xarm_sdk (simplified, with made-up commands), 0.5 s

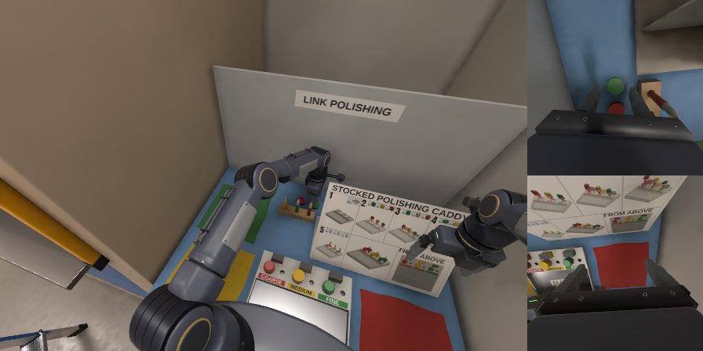R 384 -316 252, 1 0 -100, 0 -100 0, 110. L 651 -9 52, -3 -15 -99, -98 18 1, 52. Base. Camera 50 25 787, 65 22 -73, 32 -95 0
right.set_servo_cartesian([383.9, -315.7, 252.4, -179.8, -0.3, 0.0])
right.set_gripper_position(850)
left.set_servo_cartesian([650.6, -8.6, 52.2, 179.6, -8.9, -100.1])
left.set_gripper_position(401)
base.move(0.0, 0.0, 0.0)

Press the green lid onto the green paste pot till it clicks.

left.set_servo_cartesian([651.8, -8.6, 45.0, 179.7, -8.9, -100.0])
